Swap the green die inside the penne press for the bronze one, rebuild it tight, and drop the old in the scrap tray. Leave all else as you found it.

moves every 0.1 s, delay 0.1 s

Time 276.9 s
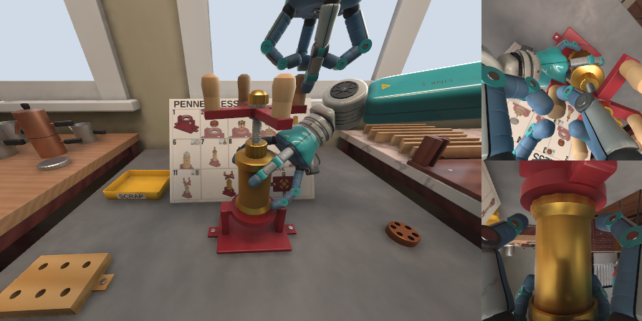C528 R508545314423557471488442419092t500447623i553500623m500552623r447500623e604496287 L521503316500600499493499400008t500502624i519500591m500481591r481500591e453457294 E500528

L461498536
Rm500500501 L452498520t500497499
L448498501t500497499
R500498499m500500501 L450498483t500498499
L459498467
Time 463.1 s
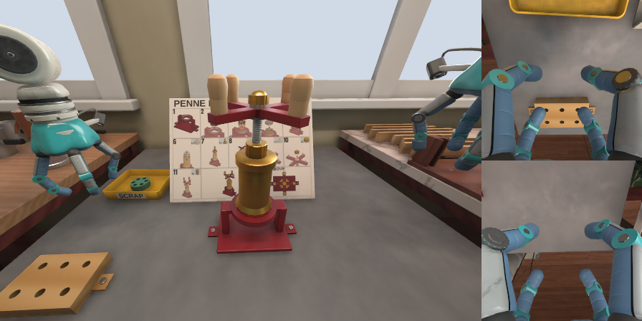C528 R580526304500600499571500429067t500460623i540500623m500540623r459500623e635456261 L422549318501600500567500574059t500536623i536500623m500464623r464500623e372474271 E500528

done
